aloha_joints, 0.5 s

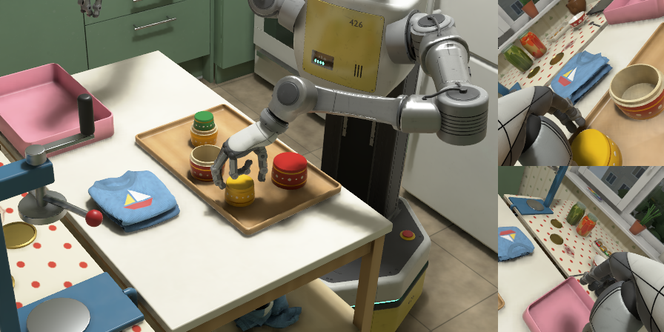R joints 24 129 -4 120 114 -58 33, 494 -443 315, 0 0 -100, 100 0 0, 104, tips 9 -10 133, 25 112 135, 7 113 135, -11 113 131. L joints 83 51 -78 120 60 -59 56, 615 19 62, 0 0 -100, -76 64 0, 75, tips 11 -5 134, 25 -96 136, 7 -95 135, -11 -44 72. Torso joints 494. Camera 1885 823 1127, -70 -43 -57, -54 84 3
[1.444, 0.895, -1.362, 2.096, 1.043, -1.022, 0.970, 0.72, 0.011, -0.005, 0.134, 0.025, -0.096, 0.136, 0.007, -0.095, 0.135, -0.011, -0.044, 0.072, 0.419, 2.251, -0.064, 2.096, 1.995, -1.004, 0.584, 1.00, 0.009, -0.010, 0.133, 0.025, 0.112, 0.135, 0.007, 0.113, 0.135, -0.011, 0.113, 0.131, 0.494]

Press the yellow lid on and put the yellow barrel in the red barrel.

[1.408, 0.883, -1.375, 2.091, 0.994, -1.011, 0.981, 0.43, 0.013, -0.018, 0.134, 0.025, -0.085, 0.135, 0.007, -0.084, 0.134, -0.011, -0.043, 0.071, 0.421, 2.250, -0.071, 2.102, 1.989, -0.998, 0.587, 1.00, 0.009, -0.010, 0.133, 0.025, 0.112, 0.135, 0.007, 0.113, 0.135, -0.011, 0.113, 0.131, 0.497]
